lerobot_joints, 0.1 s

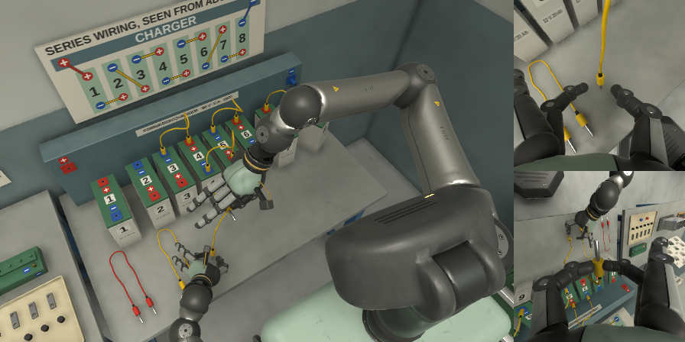R joints 99 30 -79 119 -69 12 96, 430 50 1168, 1 50 -87, 0 87 50, 9, tips 0 -15 128, 23 83 143, 0 11 130, -23 80 145. L joints -16 15 -11 112 -29 -40 95, 482 96 821, 62 -42 -67, -65 -75 -13, 33, tips 0 26 145, 23 -102 129, 0 -25 146, -23 -103 129. Torso joints 812. Base. Camera 48 217 1918, 48 -31 -82, -51 -86 2
{"right_j1.pos": 98.9, "right_j2.pos": 29.6, "right_j3.pos": -79.0, "right_j4.pos": 118.8, "right_j5.pos": -69.4, "right_j6.pos": 12.3, "right_j7.pos": 95.7, "right_grip.pos": 7, "right_thumb_x.pos": 0.0, "right_thumb_y.pos": -15.4, "right_thumb_z.pos": 128.4, "right_index_x.pos": 23.0, "right_index_y.pos": 83.4, "right_index_z.pos": 143.4, "right_middle_x.pos": 0.0, "right_middle_y.pos": 11.1, "right_middle_z.pos": 130.1, "right_ring_x.pos": -23.0, "right_ring_y.pos": 79.9, "right_ring_z.pos": 144.8, "left_j1.pos": -15.9, "left_j2.pos": 15.1, "left_j3.pos": -11.3, "left_j4.pos": 112.3, "left_j5.pos": -28.7, "left_j6.pos": -40.3, "left_j7.pos": 95.1, "left_grip.pos": 27, "left_thumb_x.pos": 0.0, "left_thumb_y.pos": 26.5, "left_thumb_z.pos": 144.9, "left_index_x.pos": 23.0, "left_index_y.pos": -102.3, "left_index_z.pos": 129.2, "left_middle_x.pos": 0.0, "left_middle_y.pos": -24.7, "left_middle_z.pos": 146.3, "left_ring_x.pos": -23.0, "left_ring_y.pos": -102.6, "left_ring_z.pos": 129.0, "t1.pos": 812.1, "forward.pos": 0.0, "left.pos": 0.0, "turn_left.pos": 0.0}

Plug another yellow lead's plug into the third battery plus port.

{"right_j1.pos": 98.9, "right_j2.pos": 29.7, "right_j3.pos": -79.0, "right_j4.pos": 118.8, "right_j5.pos": -69.4, "right_j6.pos": 12.3, "right_j7.pos": 95.6, "right_grip.pos": 0, "right_thumb_x.pos": 0.0, "right_thumb_y.pos": -6.5, "right_thumb_z.pos": 123.4, "right_index_x.pos": 23.0, "right_index_y.pos": 88.3, "right_index_z.pos": 139.8, "right_middle_x.pos": 0.0, "right_middle_y.pos": -2.3, "right_middle_z.pos": 122.1, "right_ring_x.pos": -23.0, "right_ring_y.pos": 79.8, "right_ring_z.pos": 144.9, "left_j1.pos": -15.3, "left_j2.pos": 14.8, "left_j3.pos": -11.5, "left_j4.pos": 111.6, "left_j5.pos": -28.7, "left_j6.pos": -40.5, "left_j7.pos": 95.2, "left_grip.pos": 27, "left_thumb_x.pos": 0.0, "left_thumb_y.pos": 27.2, "left_thumb_z.pos": 145.0, "left_index_x.pos": 23.0, "left_index_y.pos": -102.0, "left_index_z.pos": 129.5, "left_middle_x.pos": 0.0, "left_middle_y.pos": -24.8, "left_middle_z.pos": 146.2, "left_ring_x.pos": -23.0, "left_ring_y.pos": -102.5, "left_ring_z.pos": 129.1, "t1.pos": 812.0, "forward.pos": 0.0, "left.pos": 0.1, "turn_left.pos": 0.0}
